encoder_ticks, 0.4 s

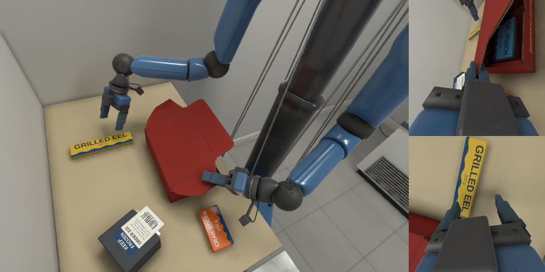R joints 35 4 90 18 -76 -45, 488 -418 934, 42 7 -90, 15 -99 0, 82. L joints -2 -18 99 73 -63 -156, 400 16 998, 39 -86 -32, -49 11 -86, 9. Torso joints 845. Base. Camera 689 215 1559, -52 -43 -74, -73 67 12
2441,2095,3073,2248,1183,1540,82,2031,1848,3179,2878,1328,275,9,845,0,0,2048

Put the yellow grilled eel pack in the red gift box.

2308,2082,3055,2100,1298,1929,82,2028,1845,3174,2882,1335,270,8,845,0,0,2048
